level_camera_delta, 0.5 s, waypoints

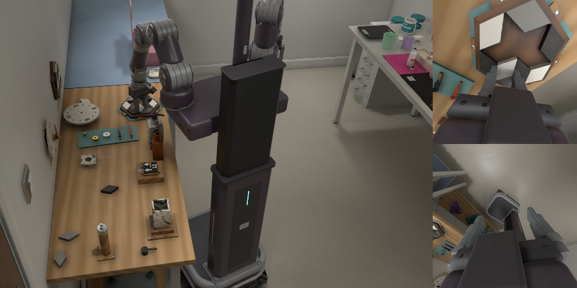R 288 1060 1860, 0 100 0, 97 0 -23, 94. L -298 1296 1788, 0 100 -1, 76 1 65, 35. Base. Camera 1336, 3 64 76, 100 -5 0

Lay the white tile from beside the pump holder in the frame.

R500500500 L500500500500499500515 B500500500
